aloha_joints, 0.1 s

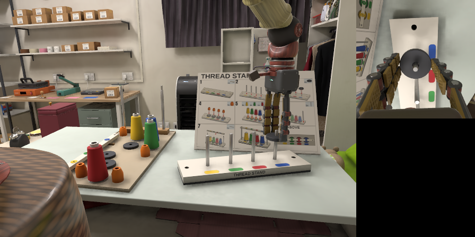R joints 43 44 22 60 0 54 28, 572 -505 912, 0 1 -100, -95 -32 0, 56. Torso joints 260. Base. Camera -169 -351 1142, 95 18 -25, 17 -98 -3
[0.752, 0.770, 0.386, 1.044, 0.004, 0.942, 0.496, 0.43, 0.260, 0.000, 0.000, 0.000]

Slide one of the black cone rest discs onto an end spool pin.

[0.752, 0.810, 0.402, 1.032, 0.004, 0.896, 0.495, 0.40, 0.259, 0.000, 0.000, 0.000]
